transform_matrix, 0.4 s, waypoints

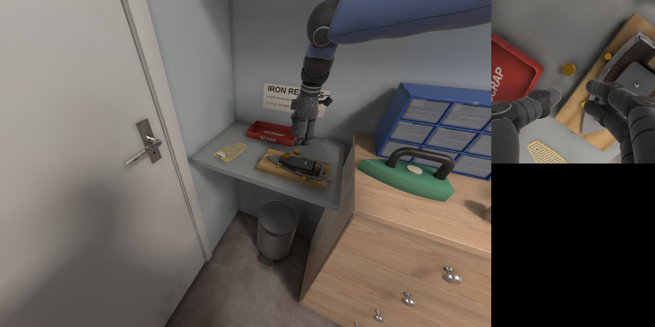R 771 3 960, 15 5 -99, -92 -36 -16, 31, tips 0 -27 176, 15 26 178, -15 26 178. Base. Camera 139 21 1301, 75 23 -62, 28 -96 0
matrix: 0.361 -0.920 0.154 0.771 -0.933 -0.357 0.053 0.003 0.006 -0.163 -0.987 0.960; gripper: 0.031; thumb: 0.000 -0.027 0.176; index: 0.015 0.026 0.178; middle: -0.015 0.026 0.178
base: 0.000 0.000 0.000

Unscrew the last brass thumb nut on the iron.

matrix: -0.334 -0.921 0.198 0.754 -0.933 0.354 0.071 0.008 -0.135 -0.161 -0.978 0.970; middle: -0.015 0.025 0.178
base: -0.001 0.001 0.000
